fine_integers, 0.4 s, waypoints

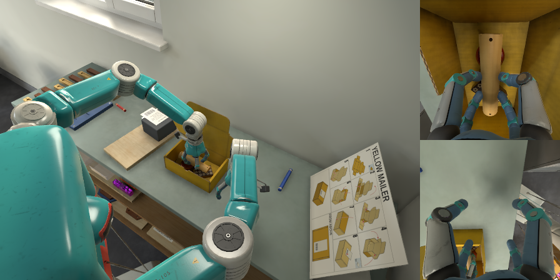R 534 -11 953, 0 0 -100, -96 27 0, 99, tips 0 -56 123, 57 0 124, 0 56 123, -56 0 123. L 498 247 856, 0 0 -100, 25 97 0, 40, tips 0 27 123, 26 0 123, 0 -26 124, -28 0 123. Base. Camera 227 -388 1699, 32 62 -72, 90 -44 3
53351,-1089,95260,-19027,24995,-43,9911,0,-5632,12319,5666,0,12351,0,5619,12335,-5633,0,12336,49752,24673,85560,3904,31169,5,3950,0,2658,12252,2612,0,12346,0,-2632,12353,-2783,0,12348,0,0,0

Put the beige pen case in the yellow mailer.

53357,-1100,95260,-19025,24995,-45,9958,0,-5649,12316,5701,0,12347,0,5655,12331,-5641,0,12323,49704,24670,83582,3907,31148,13,2487,0,1163,11596,-82,-50,11013,0,176,10980,12,-100,11024,-5,0,4
